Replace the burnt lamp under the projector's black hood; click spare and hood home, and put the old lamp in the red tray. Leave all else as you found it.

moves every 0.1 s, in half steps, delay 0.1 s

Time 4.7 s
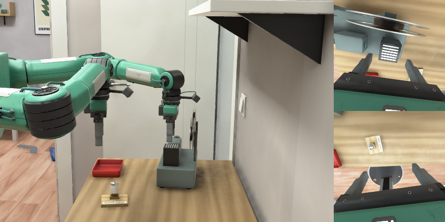C512 R449594571500600500512500401110e436551480 L505609635500600500491500400084e429548690

L501524502
L502542501
L502556501
L502560501500502500500
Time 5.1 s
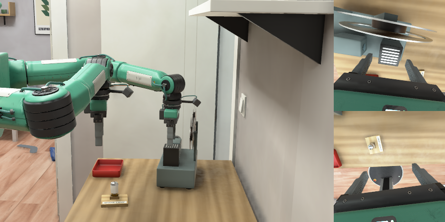C512 R449594571500600500512500401110e436551480 L505616635500600500490500401084e429553689

L500554500
L498542499
L496528501
L498512501
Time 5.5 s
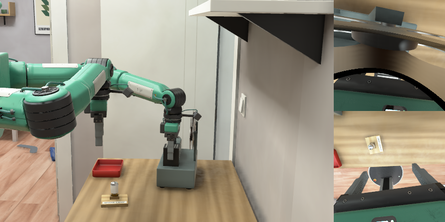C512 R449594571500600500512500401110e436551480 L506627635499600500489500401084e430558688

hold
hold
L498498501500500500460
L498498501500500500460
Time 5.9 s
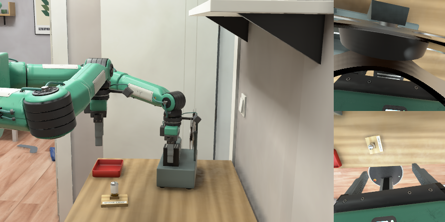C512 R449594571500600500512500401110e436551480 L506628635500600500489500401080e430559688

L498498501500500500460
L498498501500500500490
L498498501501500498490
L498498501500500500490
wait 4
R506500510 L498486501
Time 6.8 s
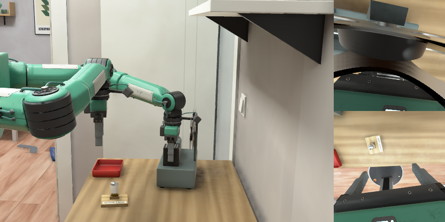C512 R449594571500600500512500401110e436551480 L506628635500600500489500401058e430559688

R517504523500500500491 L498472501
R534510544500502500500 L497452503
R550516561500506500491 L497442503
R561520574501508498500 L497432505
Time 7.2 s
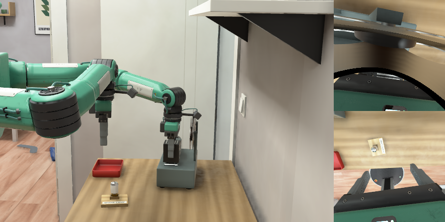C512 R455596577499600500511500401092e441552489 L506621635500600500489500401058e429554689

R568520580501508498492 L496430515
R570520580501510498500 L492442546
R568522580501510498492 L488458578
R568522582501510498500 L487476598e469486562
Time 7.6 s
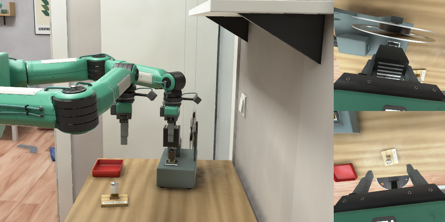C512 R470601594499600500504500400076e447554508 L505608642500600500489500401058e426548696

R570520582501510498492 L486488608
R570520580501510498500 L486496610
R571522578501510498491 L485498606
R571522578501510498500 L485498597
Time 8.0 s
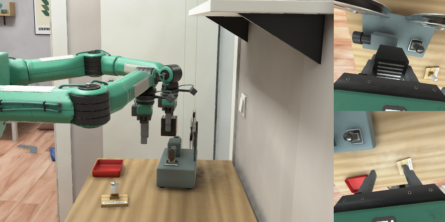C512 R486606613499600500496500400059e450556530 L503606666500600500489500401058e418547711

R569520578501508498493 L488498588
R564518572501508498500 L492498564
R558516563 L494496538
R542512544501504496500 L496496514
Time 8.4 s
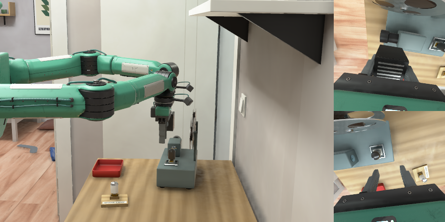C512 R501611630499600499490499400052e447557556 L501606683499600500489500401058e413548718

R525506525 L496496501
R510500509
R500498500502500499497
R499498496502500499497
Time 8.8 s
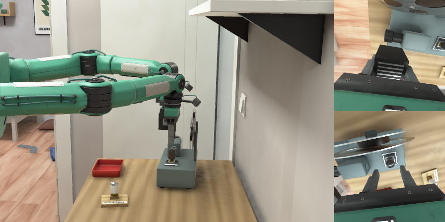C512 R506612635500600500489500401052e445557564 L500606684499600500489500401058e413548718

R499498496500500500500 L499498498
hold
hold
hold
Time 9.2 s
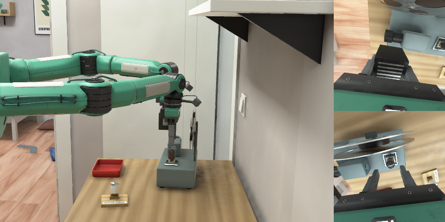C512 R506613635500600500489500401050e445557564 L500606684499600500489500401058e413548718

hold
hold
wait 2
R495496497 L497496495
hold
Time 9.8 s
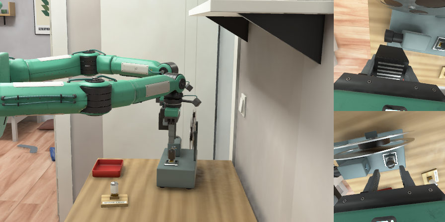C512 R506612635500600500489500401049e445557564 L500606684499600500489500401058e413548718

R495496495
hold
hold
R497508497
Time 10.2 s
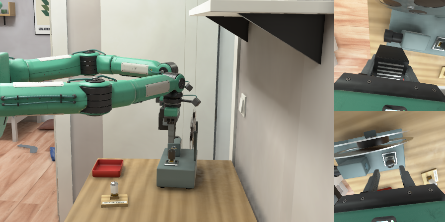C512 R506612635500600500489500401049e446557563 L500606684499600500489500401058e413548718

R497520495
R497536495
R498550493
R497554495
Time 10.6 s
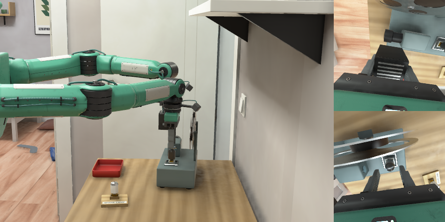C512 R506620634500600500489500401049e445561563 L500606684499600500489500401058e413548718

R497550495
R497538497
R497524497501498498500
R497510497
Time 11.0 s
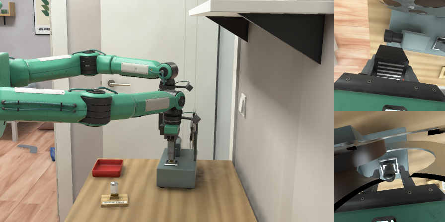C512 R506629634500600500489500401049e445566563 L500606684499600500489500401058e413548718

hold
R497496497
R497496497500500500460
R497498497500500500460
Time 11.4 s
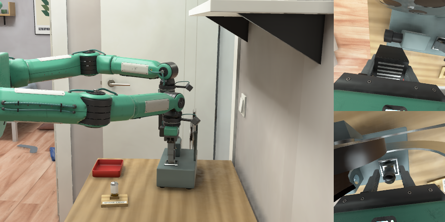C512 R506630634500600500490500401044e445566563 L500606684499600500489500401058e413548718

R497498497500500500460
R497498497500500500474
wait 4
R497486497
R497472497
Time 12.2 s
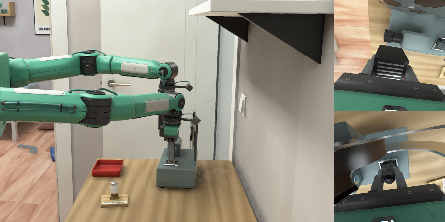C512 R506630634500600500490500401026e445566563 L500606684499600500489500401058e413548718

R495450497
R490448497500502500500
R478458507500510500500
R459476516500518500500
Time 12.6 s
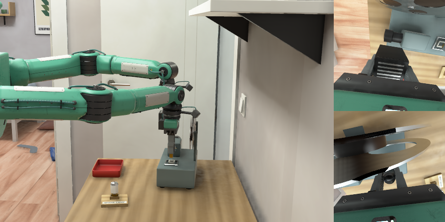C512 R505620634500600500488500401026e446561562 L500606684499600500489500401058e413548718

R437494527500524500500 L499498498
R419508535500526500500
R409520538500524500500
R409526540502524501500
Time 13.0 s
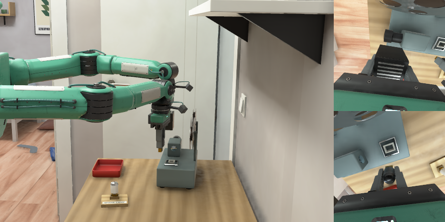C512 R490620641501600499470500404026e447562559 L500606684499600500489500401058e413548718

R409528540502526501500
R411526541500528500500
R411526541499528502500
R409528538499528502500
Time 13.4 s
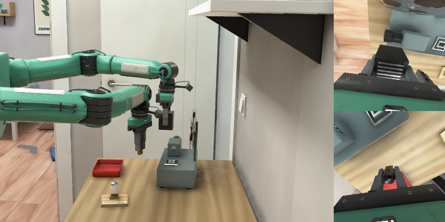C512 R471627651501600499452500412026e445567562 L500606684499600500489500401058e413548718

R409528538500528500500
R411526539500528500500
R418524537502522501500
R430522531502516501500
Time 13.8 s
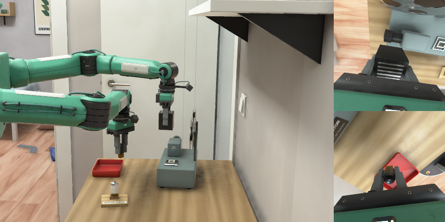C512 R451633660500600499434499424026e442571569 L500606684499600500489500401058e413548718

R449514522500510500500
R468508512
R484502504
hold
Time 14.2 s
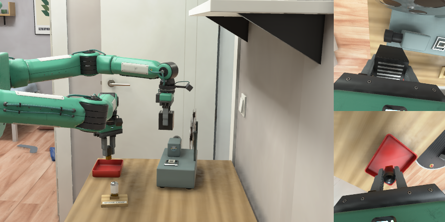C512 R441637665500600499430499429026e440573573 L500606684499600500489500401058e413548718

hold
hold
R499506498
R499516498
R499532498
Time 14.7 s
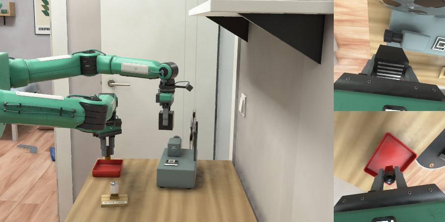C512 R442638665500600499430499429026e440574573 L500606684499600500489500401058e413548718

R499542498
R498538499
R499528498
R497520497
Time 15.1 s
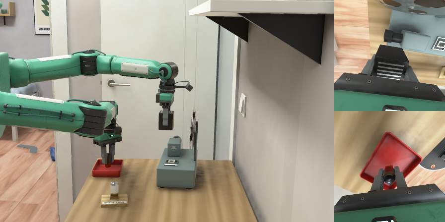C512 R442646665500600499430499428026e439578573 L500606684499600500489500401058e413548718

R499514498
hold
hold
hold
